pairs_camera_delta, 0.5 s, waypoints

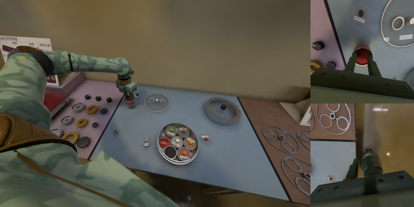R 491 277 249, 0 68 73, 9 73 -68, 25. L -165 -37 662, -1 68 73, 87 37 -33, 32. Base. Camera 553, 0 -68 -73

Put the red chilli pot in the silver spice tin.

R: position x=+0 y=+0 z=+0 rotation rx=-0.1 ry=+0.0 rz=-0.1 | L: position x=+70 y=+33 z=-79 rotation rx=+0.2 ry=+0.6 rz=-0.5 grip=+3 | base forward=+0 left=+0 turn_left=-0.1
